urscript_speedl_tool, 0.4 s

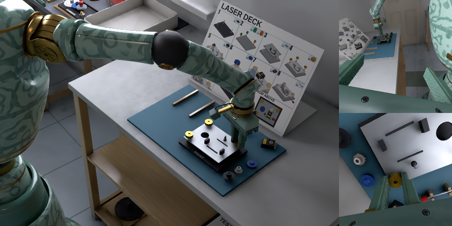R 203 1138 1187, -1 100 0, -52 0 85, 22. L -468 939 1585, 72 22 -66, -68 39 -62, 110. Base. Camera 1195, 0 65 76, 100 0 0

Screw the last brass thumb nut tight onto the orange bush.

speedl(in_tool([0.000, 0.000, 0.000, 0.00, 0.00, 1.39]), a=5) # right
rq_move(255) # right
speedl(in_tool([0.000, 0.000, 0.000, 0.00, 0.00, 0.00]), a=5) # left
rq_move(0) # left
set_base([0.000, 0.000, 0.000])
